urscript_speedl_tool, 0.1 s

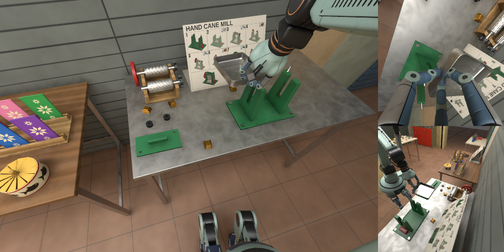R 195 342 423, -12 93 34, -30 -36 88, 0, tips 0 -9 145, 5 4 146, -5 4 146. Base. Camera 593, 0 82 57, 100 0 0

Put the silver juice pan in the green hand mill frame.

speedl(in_tool([-0.237, -0.043, -0.020, -0.01, -0.07, 0.10]), a=5)
rq_move(192)
set_thumb([0.000, 0.000, 0.000])
set_index([0.000, 0.000, 0.000])
set_middle([0.000, 0.000, 0.000])
set_base([0.000, 0.000, 0.00])
